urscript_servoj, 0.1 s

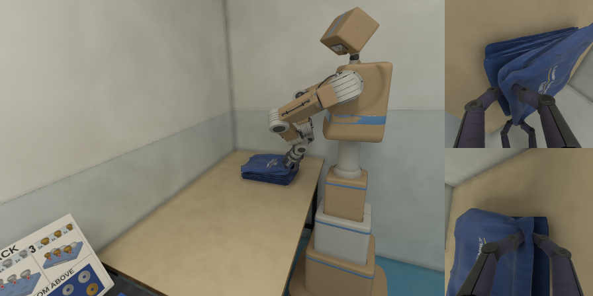R joints 74 -10 -144 93 -77 -37 34, 344 -238 102, 47 -40 -79, -87 -5 -49, 1, tips 0 3 143, 0 21 145. L joints 66 -3 -128 90 -17 -51 -22, 334 -48 104, 47 -40 -79, 87 6 49, 2, tips 0 -5 143, 0 -24 145. Torso joints 664. Base. Camera -60 1231 692, 53 -79 -31, -85 -53 -9
servoj([1.2880, -0.1709, -2.5195, 1.6309, -1.3499, -0.6522, 0.6020]) # right
rq_move(253) # right
set_thumb([0.000, 0.003, 0.143]) # right
set_index([0.000, 0.021, 0.145]) # right
servoj([1.1491, -0.0577, -2.2409, 1.5672, -0.3043, -0.8879, -0.3907]) # left
rq_move(250) # left
set_thumb([0.000, -0.005, 0.143]) # left
set_index([0.000, -0.024, 0.145]) # left
set_torso([0.664])
set_base([0.000, 0.000, 0.0000])

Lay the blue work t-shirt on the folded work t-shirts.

servoj([1.2782, -0.1709, -2.5193, 1.6297, -1.3478, -0.6490, 0.5978]) # right
rq_move(255) # right
set_thumb([0.000, 0.020, 0.132]) # right
set_index([0.000, -0.009, 0.131]) # right
servoj([1.1389, -0.0577, -2.2413, 1.5672, -0.3044, -0.8857, -0.3886]) # left
rq_move(255) # left
set_thumb([0.000, -0.020, 0.132]) # left
set_index([0.000, 0.006, 0.132]) # left
set_base([0.000, 0.000, -0.0005])
